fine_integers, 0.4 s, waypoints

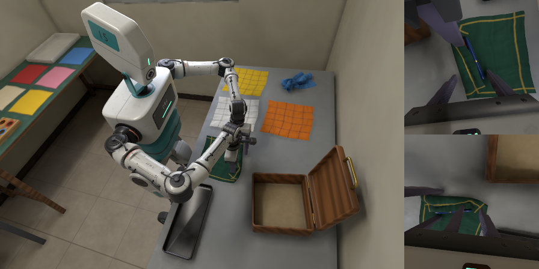R 454 -67 63, 0 -1 -100, 4 -100 1, 45. L 437 50 19, 0 -24 -97, -100 1 0, 91. Base. Camera 621 -632 1052, -29 56 -77, 94 29 -15
45364,-6743,6256,31345,688,38,4540,43728,4956,1887,20828,-20988,2576,9068,0,0,0

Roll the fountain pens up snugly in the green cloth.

45753,-6264,3613,31345,702,68,4240,44162,4997,1876,20832,-20989,2584,9068,0,0,2
